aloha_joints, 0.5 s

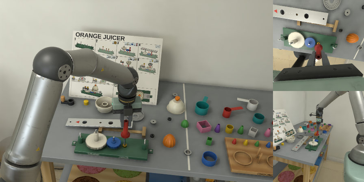R joints 31 23 -3 104 1 53 -50, 449 -272 150, 0 0 -100, 26 -97 0, 19. Torso joints 532. Base. Camera -473 -351 990, 81 4 -59, 9 -99 5
[0.544, 0.394, -0.051, 1.819, 0.022, 0.930, -0.864, 0.17, 0.532, 0.000, 0.000, 0.000]

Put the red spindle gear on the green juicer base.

[0.542, 0.409, -0.050, 1.828, 0.022, 0.905, -0.862, 0.14, 0.532, 0.000, 0.000, 0.000]
